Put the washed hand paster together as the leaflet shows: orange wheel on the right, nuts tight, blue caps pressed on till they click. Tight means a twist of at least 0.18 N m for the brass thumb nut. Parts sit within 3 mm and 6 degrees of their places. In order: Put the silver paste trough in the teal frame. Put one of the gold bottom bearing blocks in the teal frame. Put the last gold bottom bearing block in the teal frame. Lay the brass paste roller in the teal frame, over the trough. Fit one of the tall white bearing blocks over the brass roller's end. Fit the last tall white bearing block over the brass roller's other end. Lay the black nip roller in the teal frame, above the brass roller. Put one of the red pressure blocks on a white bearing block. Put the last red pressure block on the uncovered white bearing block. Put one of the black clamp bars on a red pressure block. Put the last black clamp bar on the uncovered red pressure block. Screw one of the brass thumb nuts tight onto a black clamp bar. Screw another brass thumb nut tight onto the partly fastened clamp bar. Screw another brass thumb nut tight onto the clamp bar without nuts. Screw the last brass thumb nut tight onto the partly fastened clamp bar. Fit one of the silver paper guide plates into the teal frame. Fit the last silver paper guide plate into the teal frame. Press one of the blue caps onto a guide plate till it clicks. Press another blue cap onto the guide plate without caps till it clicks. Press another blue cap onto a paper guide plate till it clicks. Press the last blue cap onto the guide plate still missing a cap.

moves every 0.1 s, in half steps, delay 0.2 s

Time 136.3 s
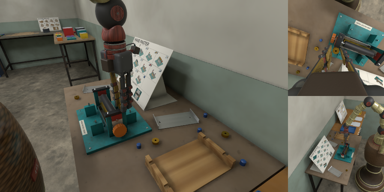C529 R480571374499600500418499558032e430414342

R498496496500390500500
R500498496500390500500
R500498496500390500500
R499498497500390500500
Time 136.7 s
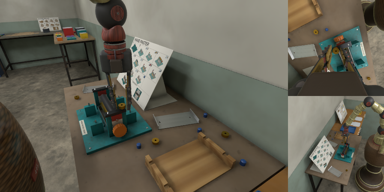C529 R480570374499600500402499480032e430414342

R499496497500392500500
R499496497500392500500
R499496497502390501500
R501496498502390501500
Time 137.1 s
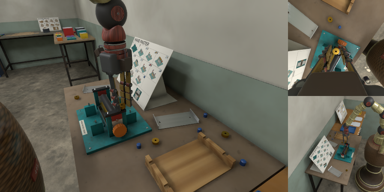C529 R480571374499600500448499415032e430414342

R501496498500390500500
R499498497500390500500
R498498499500390500500
R498498499501392498500
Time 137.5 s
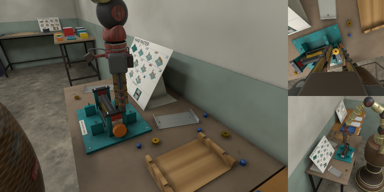C529 R481570374499600500528500404032e430414342

R498496499501392498500
R499496497500390500500
R501496498500390500500
R498498499500390500500
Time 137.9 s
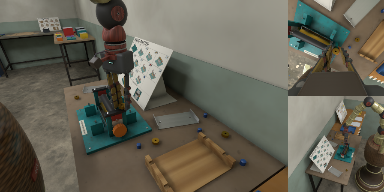C529 R480571374499600500589501454032e430414342

R498498499500390500500
R497496498500390500500
R498496499500392500500
R498496499501392498500
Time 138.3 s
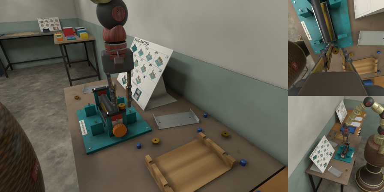C529 R481571374499600500594501535032e430415342

R499498497501390498500
R498496496500390500500
R498496496500390500500
R497496498500398500500
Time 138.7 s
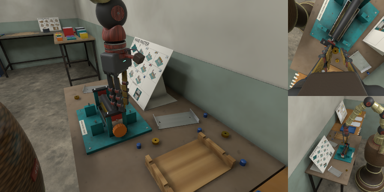C529 R480571375500600500538500592032e430414342

R497498498500436500500
hold
hold
R499496497500500500481
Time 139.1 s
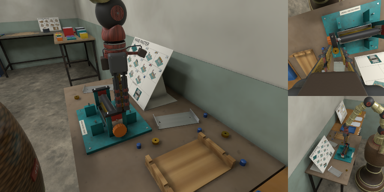C529 R480570375500600500471500596032e429414342

hold
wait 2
R499498497
hold
hold
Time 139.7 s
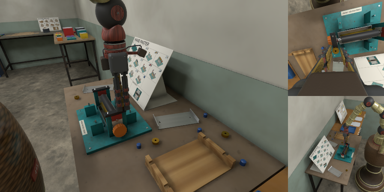C529 R480570375500600499470500595030e430414342

hold
hold
hold
R499496497502508501500
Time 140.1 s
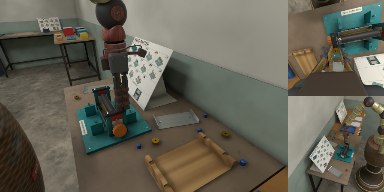C529 R480571374499600499470500595023e430414342

R499496497502546501500
R499496497500588500500
R498496499500606500500
R498496499500608500500
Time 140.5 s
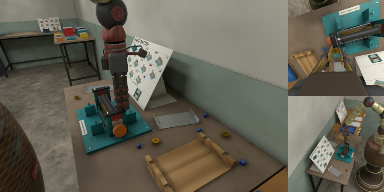C529 R480571374499600500484500599023e430414342

R500496500500610500500
R500496500500610500500
R500496500500610500500
R500498500500610500500
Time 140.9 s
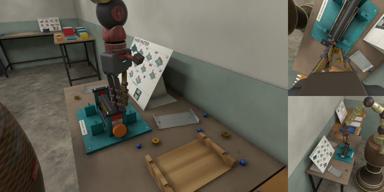C529 R480571374499600500560501580023e430414342

R500496500500610500500
R500496500501610498500
R500496500501610498500
R501496498501608498500
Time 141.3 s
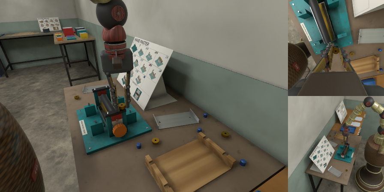C529 R480571374499600499599501510023e430415342

R501496498501608498500
R501498498501610498500
R501496498501610498500
R503496499501610498500
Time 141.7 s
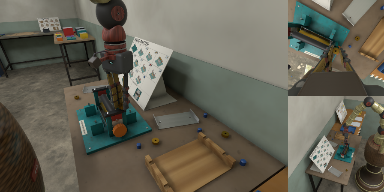C529 R480571374499600499575500434023e430415342

R501496498501610498500
R501496498501610498500
R501496498500610500500
R501496498500610500500
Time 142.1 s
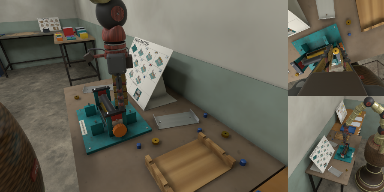C529 R480571374499600500503500400023e430415342

R501496498500610500500
R501496498498610499500
R501496498498610499500
R501496498500608500500
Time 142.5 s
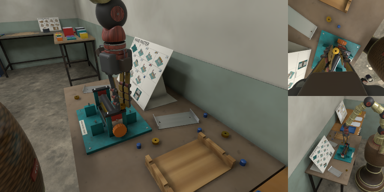C529 R480571374499600500428499430023e430414342

R501496498500608500500
R501496498500610500500
R501496498500610500500
R499496497500602500510
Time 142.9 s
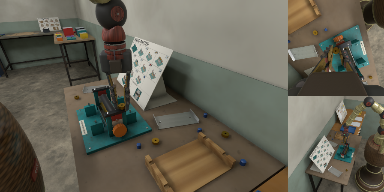C529 R480571374499600500400499504023e430415342

R499496497500564500509
R499496497500524500500
hold
hold
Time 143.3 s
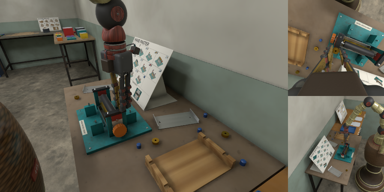C529 R480571374499600500425499567023e430414342

hold
hold
hold
R499498497500454500500
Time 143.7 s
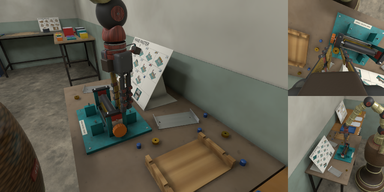C529 R480571374499600500427499568032e430414342

R499498497500408500500
R498498496500392500500
R498496496500390500500
R499496497500390500500
